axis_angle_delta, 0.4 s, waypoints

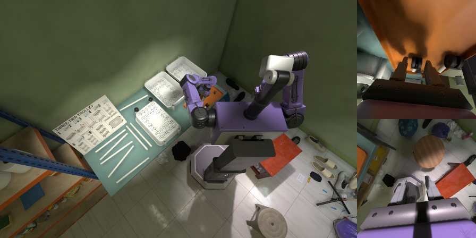R 410 -250 164, 18 0 -98, 0 -100 0, 44. L 455 190 36, -37 40 -84, -73 -68 0, 44. Base. Camera -324 342 1259, 44 2 -90, 1 -100 -2

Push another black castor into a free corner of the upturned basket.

right position: -0.1 0.0 0.0; rotation: -0.16 0.19 -0.97 0.5
left position: -0.6 0.6 -1.4; rotation: -0.04 -0.06 1.00 0.7; gripper: 4.5
base: 0.0 0.0 0.0
